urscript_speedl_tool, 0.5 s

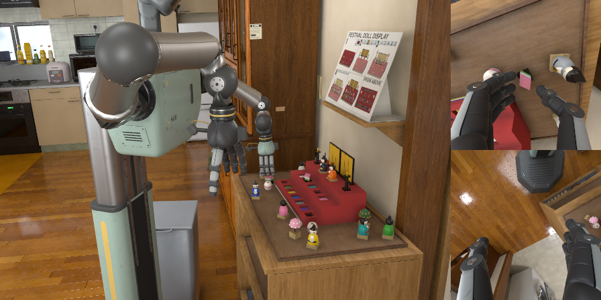R -15 358 902, 0 100 0, 36 0 93, 126, tips 0 -75 145, 23 74 147, 0 74 147, -23 74 147. L 176 655 1721, 9 100 -2, 22 0 98, 34, tips 0 27 145, 23 -25 147, 0 -25 147, -23 -25 146. Base. Camera 727, -1 30 95, 100 4 0

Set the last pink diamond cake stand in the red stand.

speedl(in_tool([0.000, 0.000, 0.000, 0.00, 0.00, 0.00]), a=5) # right
rq_move(0) # right
set_thumb([0.000, 0.000, 0.000]) # right
set_index([0.000, 0.000, 0.000]) # right
set_middle([0.000, 0.000, 0.000]) # right
set_ring([0.000, 0.000, 0.000]) # right
speedl(in_tool([0.000, 0.001, 0.001, -0.01, -0.01, 0.00]), a=5) # left
rq_move(185) # left
set_thumb([0.000, 0.000, 0.000]) # left
set_index([0.000, 0.000, 0.000]) # left
set_middle([0.000, 0.000, 0.000]) # left
set_ring([0.000, 0.000, 0.000]) # left
set_base([0.000, 0.000, 0.000])
